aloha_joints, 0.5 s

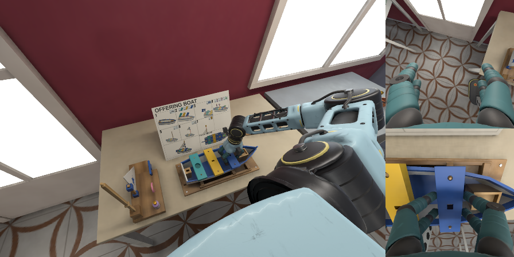R joints 30 85 -73 108 68 -54 136, 318 -421 95, -1 -3 -100, -27 -96 3, 44, tips 19 -29 131, 19 30 131, -19 30 131, -19 -30 131. L joints 117 100 -85 123 -95 97 -70, 401 449 496, 44 13 -89, 3 -99 -13, 112, tips 19 66 131, 19 -66 131, -19 -66 131, -19 66 131. Torso joints 911. Base. Camera 115 -45 757, 52 -38 -76, -59 -81 0
[2.036, 1.742, -1.490, 2.140, -1.651, 1.693, -1.215, 1.00, 0.019, 0.066, 0.131, 0.019, -0.066, 0.131, -0.019, -0.066, 0.131, -0.019, 0.066, 0.131, 0.531, 1.485, -1.268, 1.886, 1.191, -0.934, 2.369, 0.39, 0.019, -0.029, 0.131, 0.019, 0.030, 0.131, -0.019, 0.030, 0.131, -0.019, -0.030, 0.131, 0.911, 0.000, 0.000, 0.000]

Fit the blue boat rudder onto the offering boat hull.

[2.036, 1.743, -1.490, 2.141, -1.651, 1.692, -1.216, 1.00, 0.019, 0.066, 0.131, 0.019, -0.066, 0.131, -0.019, -0.066, 0.131, -0.019, 0.066, 0.131, 0.541, 1.511, -1.257, 1.918, 1.205, -0.953, 2.371, 0.47, 0.019, -0.034, 0.131, 0.019, 0.035, 0.131, -0.019, 0.035, 0.131, -0.019, -0.034, 0.131, 0.911, 0.000, 0.000, 0.000]
